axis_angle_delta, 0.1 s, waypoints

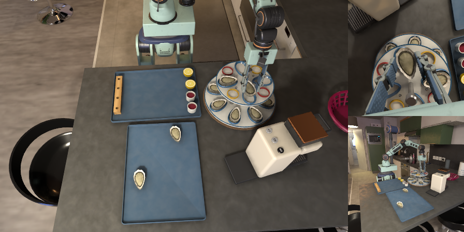R 555 342 205, 21 -1 -98, 0 -100 1, 44. Base. Camera 1168 11 973, -54 2 -84, 5 100 -1

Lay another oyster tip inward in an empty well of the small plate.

position: -0.5 1.3 -1.8; rotation: 0.59 0.53 0.60 0.3; gripper: 4.0
base: 0.0 0.0 0.0
